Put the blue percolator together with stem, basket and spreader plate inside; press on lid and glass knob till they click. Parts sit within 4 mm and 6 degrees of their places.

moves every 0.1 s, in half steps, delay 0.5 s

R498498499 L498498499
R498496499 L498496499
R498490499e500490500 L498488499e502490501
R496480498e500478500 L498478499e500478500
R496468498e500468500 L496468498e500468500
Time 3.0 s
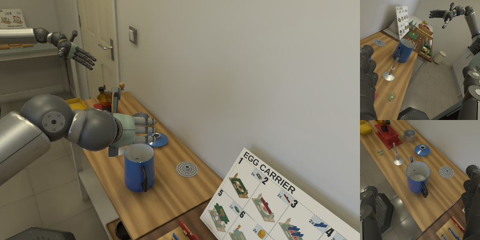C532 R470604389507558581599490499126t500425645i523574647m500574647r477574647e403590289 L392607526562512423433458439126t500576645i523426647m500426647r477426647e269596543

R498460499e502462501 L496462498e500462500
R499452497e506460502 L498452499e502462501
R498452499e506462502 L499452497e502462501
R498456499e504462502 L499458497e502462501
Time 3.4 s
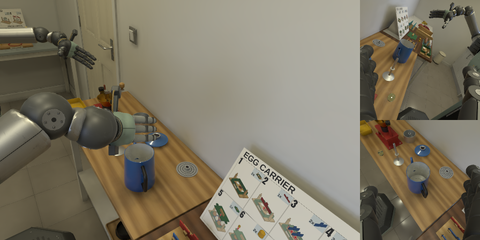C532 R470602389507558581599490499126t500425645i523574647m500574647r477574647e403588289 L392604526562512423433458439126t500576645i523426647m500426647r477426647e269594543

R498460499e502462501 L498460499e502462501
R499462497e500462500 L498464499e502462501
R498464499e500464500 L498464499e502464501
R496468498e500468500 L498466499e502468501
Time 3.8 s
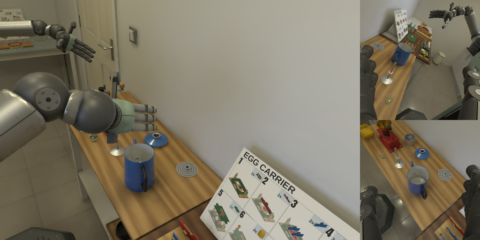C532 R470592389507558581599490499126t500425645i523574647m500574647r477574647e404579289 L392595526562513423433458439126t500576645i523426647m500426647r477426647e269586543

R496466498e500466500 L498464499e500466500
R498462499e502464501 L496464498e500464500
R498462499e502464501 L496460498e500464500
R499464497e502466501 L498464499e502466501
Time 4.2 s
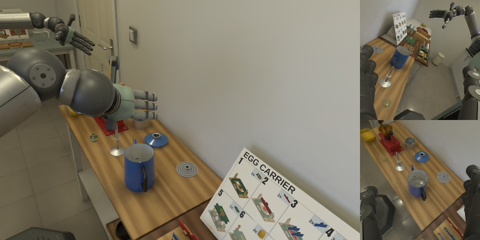C532 R470584389507558581599490499126t500425645i523574647m500574647r477574647e404571289 L392587526562513423433458439126t500576645i523426647m500426647r477426647e269578543

R499468497e502468501 L499466497e502468501
R498466499e502468501 L499468497e502468501
R496466498e502468501 L498468499e502468501
R496464498e500464500 L498464499e502464501
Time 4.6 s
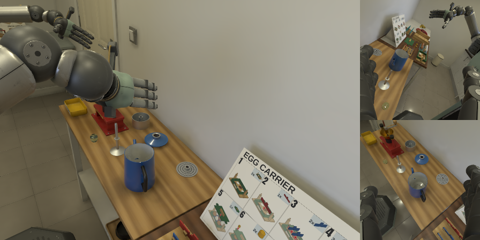C532 R470576389507558581599490499126t500425645i523574647m500574647r477574647e404564289 L392580526562513423433458439126t500576645i523426647m500426647r477426647e269570543

R498462499e502462501 L496462498e500462500
R498462499e502462501 L496460498e500464500
R498462499e502464501 L496464498e502466501
R496466498e500466500 L498466499e502464501
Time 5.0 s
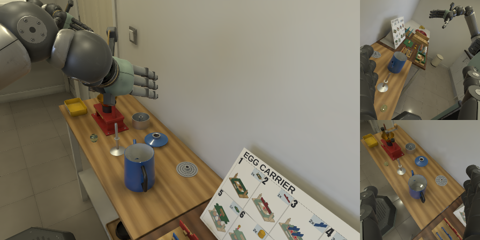C532 R470569389507558581599490499126t500425645i523574647m500574647r477574647e404557289 L392572526562512423433458439126t500576645i523426647m500426647r477426647e269563543

R498462499e502464501 L498462499e502462501
R498464499e500464500 L498462499e502464501
R496468498e502468501 L498466499e502468501
R497464497e502466501 L498464499e502466501
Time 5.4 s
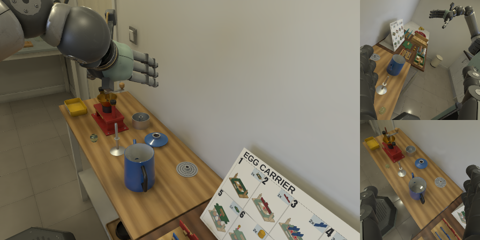C532 R470561389507558581599490499126t500425645i523574647m500574647r477574647e404549289 L392564526562512423433458439126t500576645i523426647m500426647r477426647e269555543

R499462497e502462501 L497464497e502464501
R498464499e500458500 L497464497e500460500
R496470498e496460498 L496472498e502460501
R496480498e498474499 L498480499e502472501
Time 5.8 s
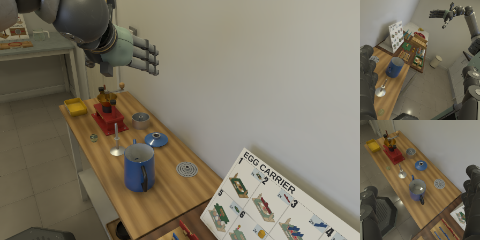C532 R470554389507558581599490499126t500425645i523574647m500574647r477574647e404541289 L392557526562512423433458439126t500576645i523426647m500426647r477426647e269548543

Re500490500 L498492499
L498496499
hold
hold
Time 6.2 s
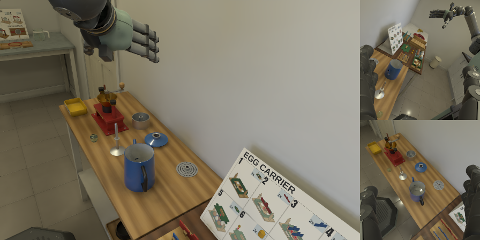C532 R470547389507558581599490499126t500425645i523574647m500574647r477574647e403533289 L392550526562512423433458439126t500576645i523426647m500426647r477426647e269540543

hold
hold
B500507500
B500520500
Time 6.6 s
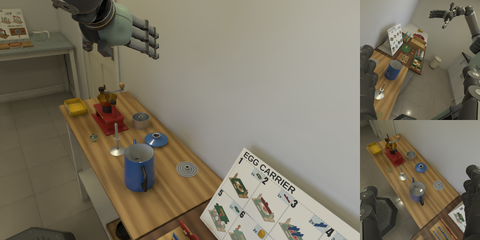C532 R470546389507558581599490499126t500425645i523574647m500574647r477574647e403532289 L392549526562512423433458439126t500576645i523426647m500426647r477426647e269538543

B500536500
B500547500
B500553500
B500555500
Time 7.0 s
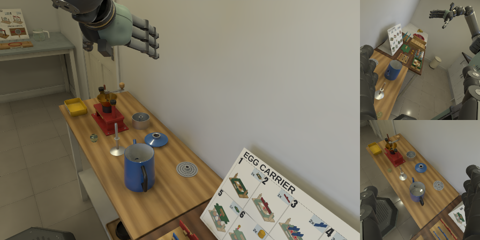C532 R470546389506558581599490499126t500425645i523574647m500574647r477574647e402532289 L392549526562513423433458439126t500576645i523426647m500426647r477426647e269538544

B500550500
B500541500
B500527500
B500511500
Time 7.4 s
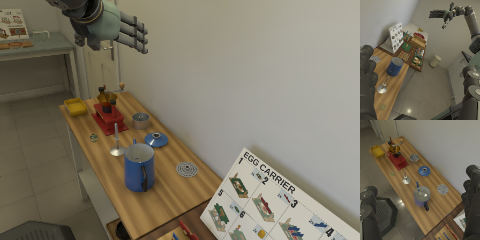C532 R458546404506558581599490500126t500425645i523574647m500574647r477574647e391532304 L380549542562512423433458439126t500576645i523426647m500426647r477426647e257538558

hold
hold
hold
hold
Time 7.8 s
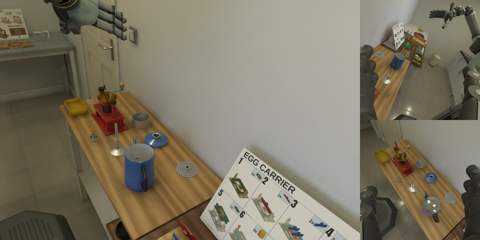C532 R446545420507559581599489499126t500425645i523574647m500574647r477574647e380532318 L367549557563512423433458439126t500576645i523426647m500426647r477426647e246538573

R490494509
hold
hold
hold
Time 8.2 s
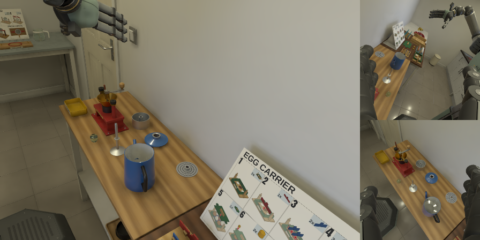C532 R448546417507558581599490499126t500425645i523574647m500574647r477574647e380532318 L370549554562513423433458439126t500576645i523426647m500426647r477426647e246538573

hold
L500498496
Ri500504498r500504498
Ri500513494r500513494
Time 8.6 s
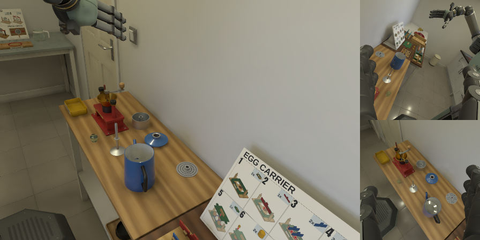C532 R446546419507558581599489499126t500425645i523574647m500574647r477574647e380532319 L368549556563512423433458439126t500576645i523426647m500426647r477426647e246538573

Ri500518490r500518490
Ri500524485r500524485
Ri500516489r500516489
Ri500512491r500512491
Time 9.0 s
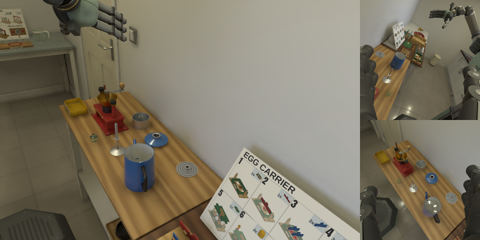C532 R447546418507558581599490499126t500425645i523574646m500574647r477574646e380532319 L369549556562513423433458439126t500576645i523426647m500426647r477426647e246538573

hold
hold
R508498512t500502500m500499500
R522502524t500505500m500495500
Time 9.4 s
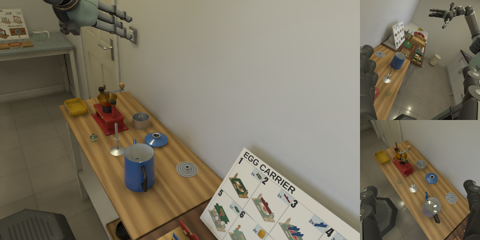C532 R447546418507558581599490499126t500424645i523597634m500574647r477597634e380532319 L368549556562512423433458439126t500576645i523426647m500426647r477426647e246538573

R536514539498498499500t500508500m500492500
R542526550496498500500t500510500m500490500
R542536556494498500500t500511500m500490500
R538544559494498500500t500509500m500489500
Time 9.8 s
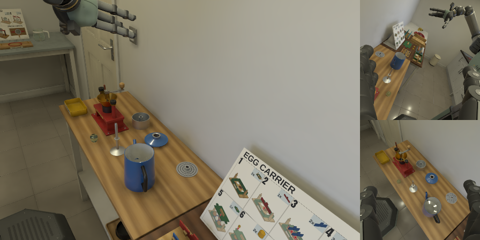C532 R447546419507558581599490499126t500425645i523602629m500573647r477602629e381532319 L368549556562512423433458439126t500576645i523426647m500426647r477426647e246538573

R529550562492496499500t500507499m500489499
R521554565491494501500t500506499m500489499
R514556564489494500500t500506500m500489500
R508558564487494499500t500507500m500489500
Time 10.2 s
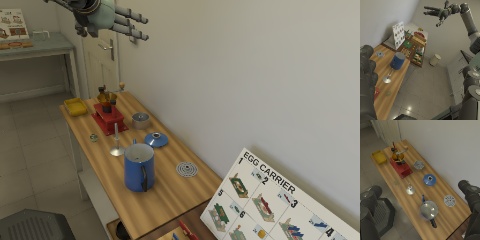C532 R456551430505560579599490501110t500435645i523602629m500562647r477602629e395531324 L369549556562513423433458439126t500576645i523426647m500426647r477426647e246538573

R497564564485492500500t500508500m500489500
R490564561485492500500t500509500m500488500
R483566558483492499500t500509500m500488500
R475564555483492499500t500509500m500488500
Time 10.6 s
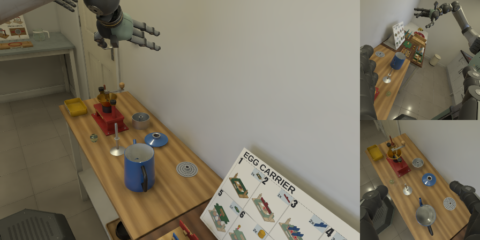C532 R461563444501565576599491506089t500443645i523602629m500549646r477602629e410534333 L368549556562513423433458439126t500576645i523426647m500426647r477426647e246538573

R468564552482490501500t500509500m500495500
R465566548482490501500t500509500m500495500e542518561
R462568545484492502500t500509500e538518559
R459568541485492500500t500510500
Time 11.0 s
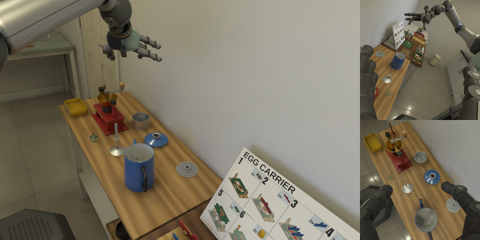C532 R460578457497574567599492513068t500451645i523602629m500536647r477602629e424539345 L369549556562513423433458439126t500576645i523426647m500426647r477426647e246538573

R459570535485490500500t500504500
R464572530485492500500t500508498i500498502m500487497r500498502
R470578525488494502500t500502499i500501500m500499500r500501500
R475584518491496501500t500504500
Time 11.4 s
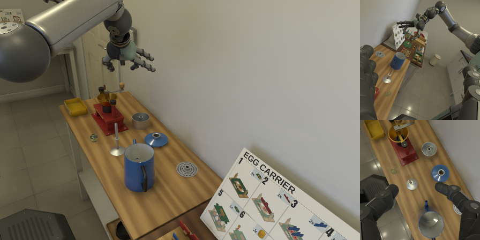C532 R453593468491582557598496521051t500460645i523602629m500529647r477602629e433544358 L368549556562512423433458439126t500576645i523426647m500426647r477426647e246538573

R484586508496496500500t500503500m500506501
R490588502498498499500
R496588498t500502500
R499584497e497526507
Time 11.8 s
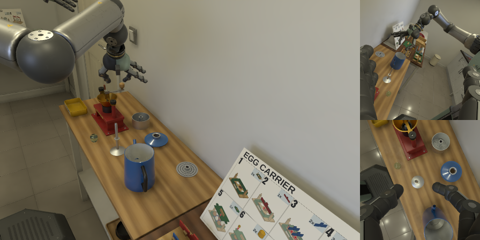C532 R445610475487587547596499527037t500468644i523602630m500522645r477602630e438550369 L368549556562512423433458439126t500576645i523426647m500426647r477426647e245538573

R499580497
R501568498
R499554497
R499538497
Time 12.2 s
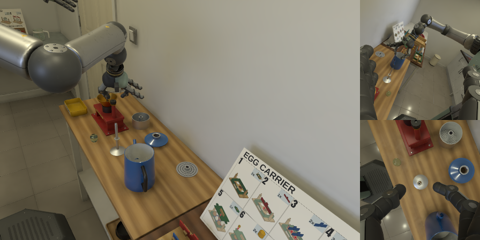C532 R443629477486588545596500529040t500470645i523601630m500527646r477601630e438558372 L368549556562512423433458439126t500576645i523426647m500426647r477426647e245538573

R499518497
hold
hold
hold
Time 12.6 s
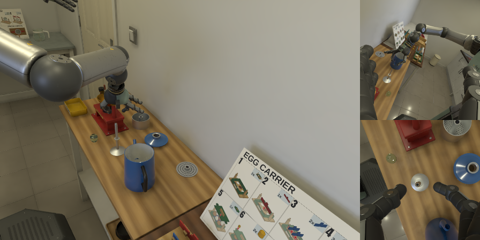C532 R443644477486588545596500529039t500471645i523601630m500528646r477601630e437563373 L368549556562512423433458439126t500576645i523426647m500426647r477426647e245538573

hold
hold
R499496497
hold
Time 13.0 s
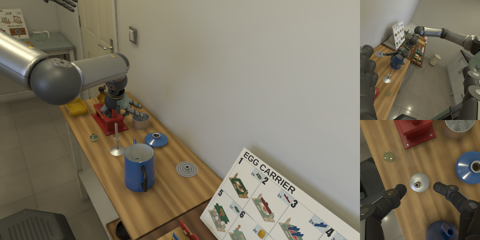C532 R443647477487588545596500529039t500471645i523601630m500528646r477601630e436564373 L368549556562512423433458439126t500576645i523426647m500426647r477426647e245538573

hold
hold
R494508500t500503500m500497500
R488520502t500506500m500494500
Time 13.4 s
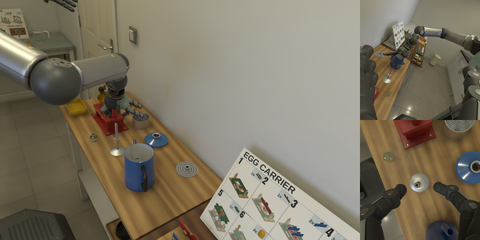C532 R443647477487588545596500529039t500471645i523601630m500528646r477601630e436564373 L368549556562512423433458439126t500576645i523426647m500426647r477426647e245538573

R488532502t500504500m500496500
R494536500t500504500m500496500
R494538498t500504500m500496500
R496534498t500504500m500496500
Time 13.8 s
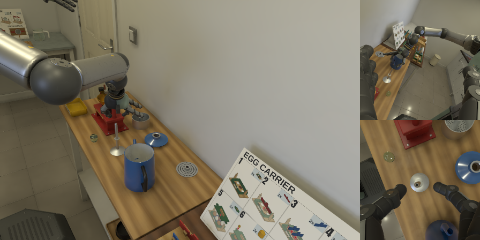C532 R442647477487588545596500529039t500471645i523601630m500527646r477601630e436564373 L368549556562512423433458439126t500576645i523426647m500426647r477426647e245538573

R499526497t500504500m500496500
R498516499t500503499i500501499m500495498r500501499
Rt500511496i500499501m500482493r500499501
Rt500501501i500501498m500500501r500501498
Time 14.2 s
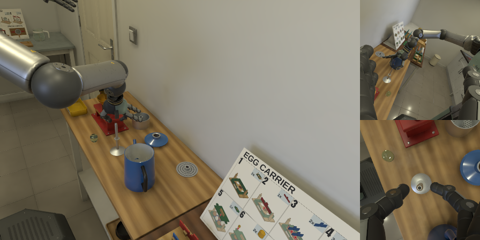C532 R441655477486588545596500529029t500476645i523601630m500522646r477601630e436568374 L368549556562512423433458439126t500576645i523426647m500426647r477426647e245538573

R499498497t500505499i500500499m500493499r500500499
Rt500497502i500503497m500508504r500503497
Rt500499501i500503497m500503502r500503497
R497500497t500502501m500500502
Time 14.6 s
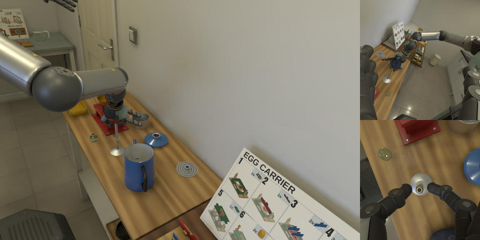C532 R441659477486588545596500528016t500481644i523601631m500515644r477601631e435570375 L368549556562512423433458439126t500576645i523426647m500426647r477426647e245538573

R496502494m500496501
Rt500504501m500495500
Rt500504500m500494499
Rt500505500m500498499
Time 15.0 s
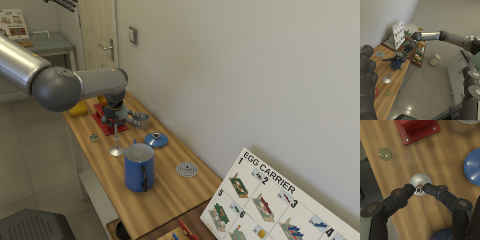C532 R441659477487588545596500528015t500482644i523599633m500515646r477599633e435570375 L368549556562512423433458439126t500576645i523426647m500426647r477426647e245538573

Rt500503498m500493497
Rt500509496i500501499m500484493r500501499
Rt500514493i500498502m500475487r500498502
R499496497t500515493i500495504r500495504
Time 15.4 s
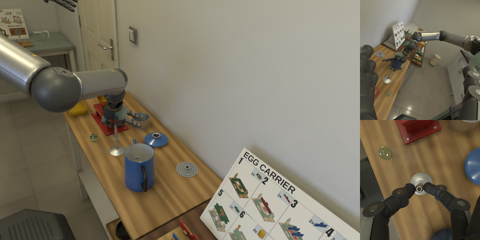C532 R440659477487588545596500528010t500485645i523598633m500512647r477598633e435570375 L368549556562512423433458439126t500576645i523426647m500426647r477426647e245538573

R499480497i500495504m500476488r500495504
R498458499i500495504r500495504
R498430499i500495503r500495503
R500410496e510460491
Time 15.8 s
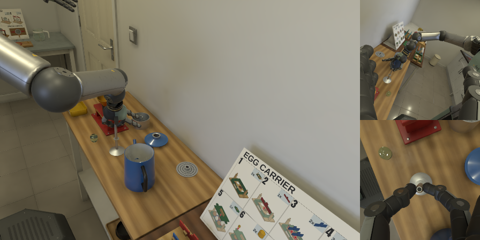C532 R440659477487588545596500528006t500486645i523597634m500510646r477597634e435570375 L368549556562512423433458439126t500576645i523426647m500426647r477426647e245538573

R505398489500502500500e509452484
R512396477500506500500i500495503r500495503
R525398461500512500500i500494504r500494504
R536410445499516502500
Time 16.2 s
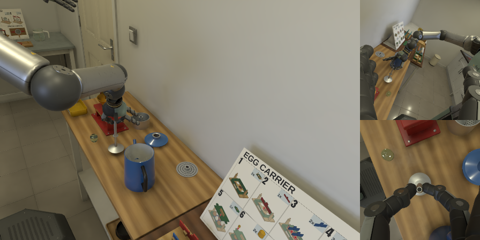C532 R440651477487588545596500528006t500487644i523591639m500510646r477591639e435567373 L368549556562512423433458439126t500576645i523426647m500426647r477426647e245538573

R545424434499518502500
R550432427500520500500i500499500r500499500
R554444423500522500500
R556454417499524502500
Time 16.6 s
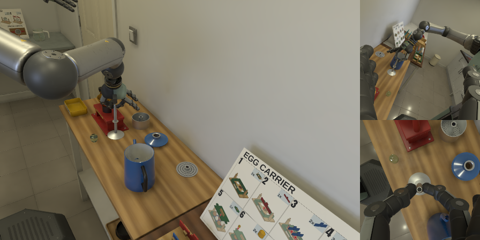C532 R444629472490588546597499524006t500487644i523586641m500510646r477586641e436556366 L368549556562512423433458439126t500576645i523426647m500426647r477426647e245538573

R559464414499526502500i500498501r500498501
R559476414500526500500
R557494415498526499500
R550510426498522499500
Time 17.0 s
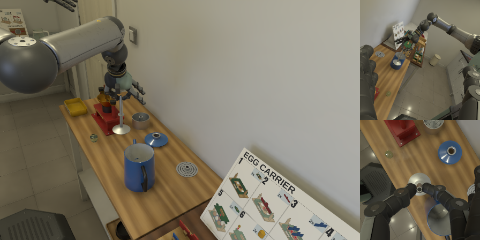C532 R455615457496588547600500509006t500487644i523583643m500510646r477583643e430548354 L368549556562512423433458439126t500576645i523426647m500426647r477426647e245538573

R537524448500516500500
R518532473500508500500
R505522489
hold
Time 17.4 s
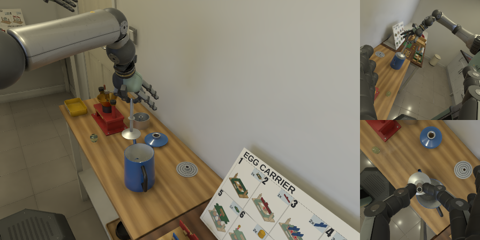C532 R468610439505589546599500490006t500487644i523581644m500510646r477581644e423542344 L368549556562512423433458439126t500576645i523426647m500426647r477426647e246538573

hold
hold
hold
R495510502500500496500
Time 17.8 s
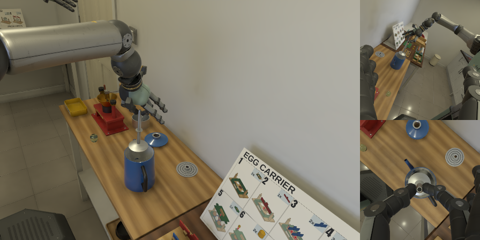C532 R474615432508589545598501482006t500487644i523581644m500510646r477581644e420541341 L369549556562513423433458439126t500576645i523426647m500426647r477426647e246538573

R494524504498500495500
R491542505498500495500
R494558504498500495500
R496574500
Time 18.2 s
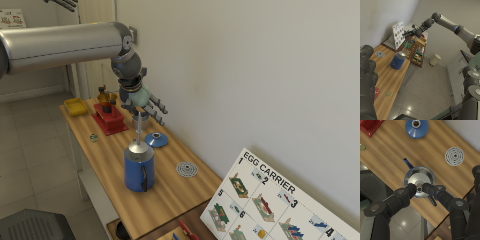C532 R473615432508589545598500482006t500487644i523581644m500510646r477581644e420541341 L368549556562512423433458439126t500576645i523426647m500426647r477426647e246538573

R498586499
R498590499
R499588497
R499576497
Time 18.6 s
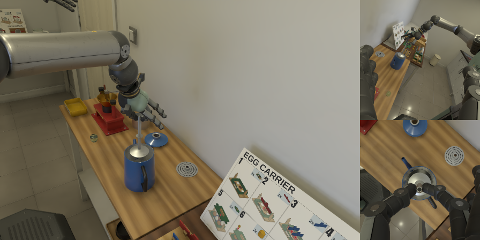C532 R473624433511589544598496482006t500487644i523581644m500510646r477581644e421543342 L368549556562512423433458439126t500576645i523426647m500426647r477426647e246538573

R499564497e512522518
R498544499e509516515
R498526499e505510509
R496512498
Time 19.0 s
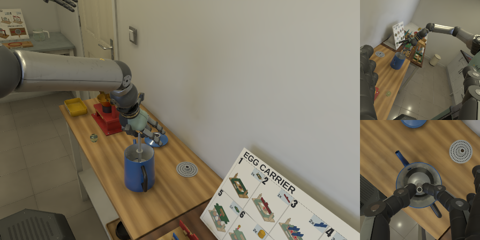C532 R473643433511589544598496482006t500487644i523581644m500510646r477581644e423548345 L369549556562513423433458439126t500576645i523426647m500426647r477426647e246538573

R498502499
hold
hold
R496506498501500498500
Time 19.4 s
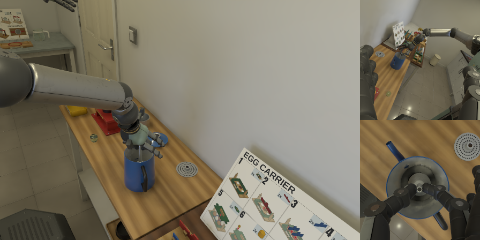C532 R473655433512589544598496482006t500487644i523581644m500510646r477581644e425552348 L368549556562513423433458439126t500576645i523426647m500426647r477426647e246538573

R494512498
R494514498
R496510498
R498508499
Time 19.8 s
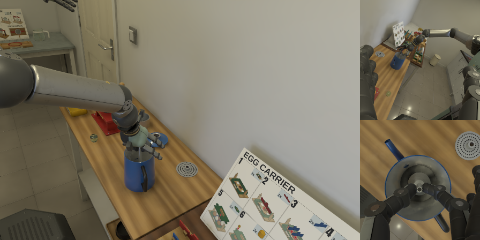C532 R473655433512589544598496482006t500487644i523581644m500510646r477581644e425552348 L368549556562512423433458439126t500576645i523426647m500426647r477426647e246538573

R500504500
hold
hold
hold
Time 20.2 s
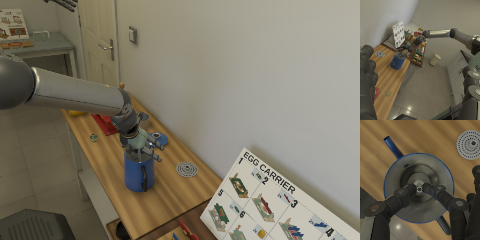C532 R472658433512589544598495482006t500487644i523581644m500510646r477581644e425553348 L368549556562512423433458439126t500576645i523426647m500426647r477426647e246538573

Rt500507497m500488495
R498496499t500501500m500499500
Rt500499500m500501500
Rt500499500
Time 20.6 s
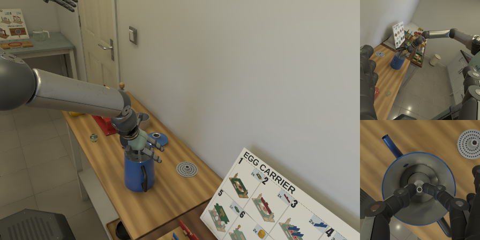C532 R472659433512589544598495482006t500487644i523581644m500510646r477581644e425554348 L368549556562512423433458439126t500576645i523426647m500426647r477426647e246538573

R498498499502500501500m500500499
Rt500499499m500500499
Rt500495499i500501499m500504499r500501499
Rt500491500i500511493m500509500r500511493
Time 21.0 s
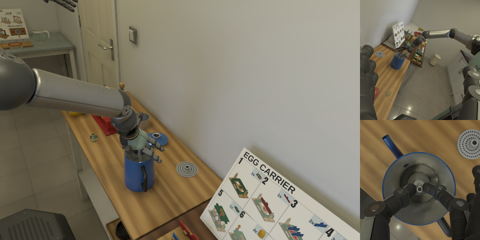C532 R472659433512589544598495482009t500486645i523581644m500512647r477581644e425554348 L368549556562512423433458439126t500576645i523426647m500426647r477426647e246538573

Rt500493501i500514492m500507500r500516490
Rt500498501i500513491m500503500r500513491
R500482500t500497500i500512491m500503500r500512491
R502462505t500495500i500509493m500506500r500508494
